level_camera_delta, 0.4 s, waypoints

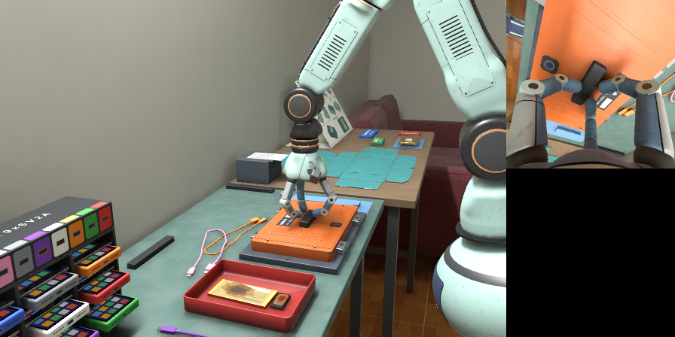R 109 393 1025, 2 100 0, -92 2 39, 27, tips 0 -23 133, 18 11 133, -18 11 133. Base. Camera 445, -1 26 96, 100 3 0

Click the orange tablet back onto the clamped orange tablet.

R504500498499499500489t500501500i494495500m508495500 B500500500
